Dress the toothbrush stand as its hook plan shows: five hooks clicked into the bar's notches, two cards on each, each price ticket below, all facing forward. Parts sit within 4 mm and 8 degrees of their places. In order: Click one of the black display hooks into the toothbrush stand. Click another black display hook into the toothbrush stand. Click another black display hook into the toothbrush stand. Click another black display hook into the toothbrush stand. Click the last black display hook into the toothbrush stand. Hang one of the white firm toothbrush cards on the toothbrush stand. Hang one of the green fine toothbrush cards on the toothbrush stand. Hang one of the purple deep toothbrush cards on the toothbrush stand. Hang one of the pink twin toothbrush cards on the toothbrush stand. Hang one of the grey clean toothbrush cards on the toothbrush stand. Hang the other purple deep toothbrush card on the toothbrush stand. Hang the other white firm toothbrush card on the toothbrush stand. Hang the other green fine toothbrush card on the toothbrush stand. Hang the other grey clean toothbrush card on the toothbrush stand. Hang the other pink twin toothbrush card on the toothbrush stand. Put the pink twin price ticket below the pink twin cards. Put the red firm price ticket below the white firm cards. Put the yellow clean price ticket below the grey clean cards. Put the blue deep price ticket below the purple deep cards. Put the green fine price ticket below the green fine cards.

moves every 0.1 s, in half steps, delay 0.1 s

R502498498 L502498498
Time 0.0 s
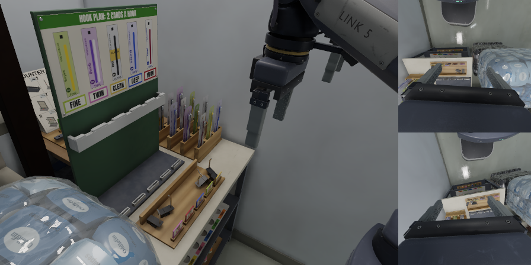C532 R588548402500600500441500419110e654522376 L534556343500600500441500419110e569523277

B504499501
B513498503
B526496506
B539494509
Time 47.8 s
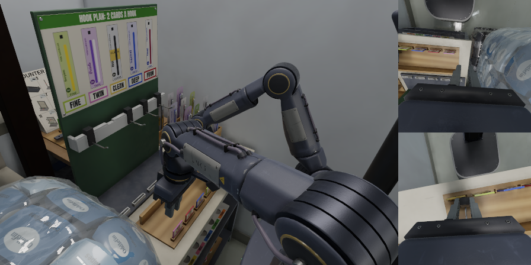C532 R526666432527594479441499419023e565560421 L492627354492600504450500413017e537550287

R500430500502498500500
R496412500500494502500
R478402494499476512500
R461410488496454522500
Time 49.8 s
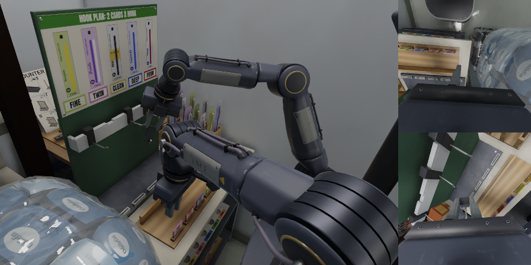C532 R467603417466592519593531518023e565557413 L492627354492600504450500413017e537550287

R426442481552424503500
R425444483554428501500
R424456495550440501500
R423470504540452500500
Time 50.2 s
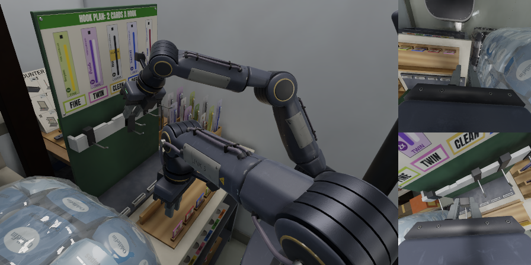C532 R452591413451583528568515572023e556562407 L492627354492600504450500413017e537550287

R438490514524474500500
R460504518
R483506514
R495502508500500500500
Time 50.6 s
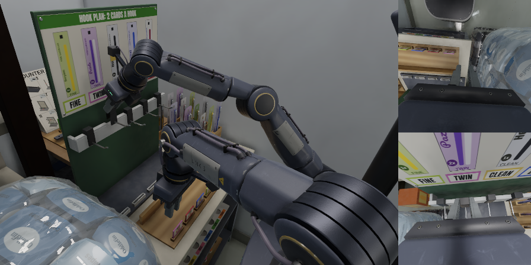C532 R438588415445577533550500586023e544571403 L491628354492600504450500413017e537550287

hold
hold
hold
hold
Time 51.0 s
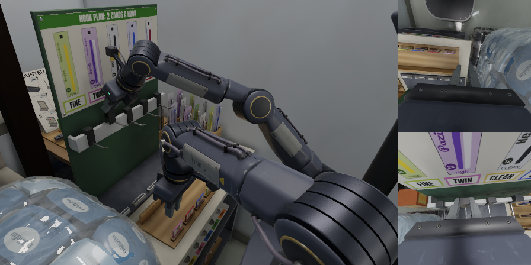C532 R438589415445577533550499586023e543572403 L492627354492600504450500413017e537550287

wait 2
R504498500
hold
R504498500
hold
R504498500
R502504502
R498514504502500502500
R496524504
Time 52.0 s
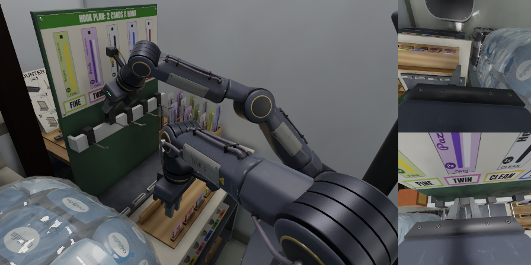C532 R437590416445577533550499586023e543572403 L492627354492600504450500413017e537550287

R500528502500500502500
R502526502
R504526500
R504526500
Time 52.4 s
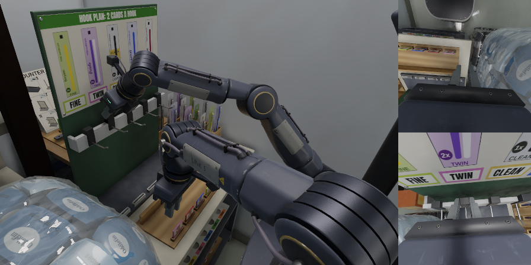C532 R436596416444576533550500586023e545570405 L492627354492600504450500413017e537550287

R504520498
R504512498
R504510498
hold
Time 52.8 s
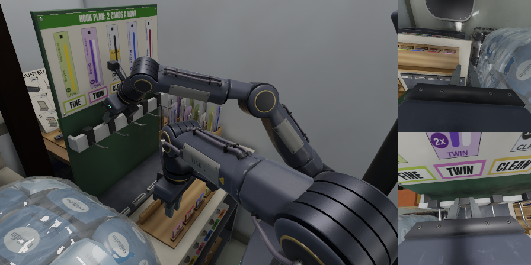C532 R436598416443575533550500586023e546569406 L492627354492600504450500413017e537550287

hold
R504502498
R504496498
hold
hold
